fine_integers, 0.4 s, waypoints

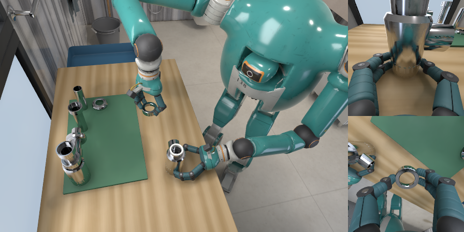R 446 -255 921, 0 1 -100, -8 -100 -1, 41, tips 0 -28 144, 12 28 146, -12 31 146. L 504 -96 785, 65 -71 -27, -74 -67 -1, 54, tips 0 36 145, 12 -36 146, -12 -35 146. Base. Camera 853 57 1508, -56 -30 -77, -55 83 7
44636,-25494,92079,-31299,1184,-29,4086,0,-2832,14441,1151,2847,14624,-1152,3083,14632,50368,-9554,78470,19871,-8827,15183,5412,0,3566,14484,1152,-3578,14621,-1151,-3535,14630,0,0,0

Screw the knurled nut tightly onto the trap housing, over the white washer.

47540,-13999,92137,-31267,1187,-81,2637,0,598,12852,1151,-34,13543,-1151,-19,13536,50347,-9521,78508,19844,-8825,15197,3927,0,-212,13098,1152,-428,13560,-1151,-456,13818,-1,21,0
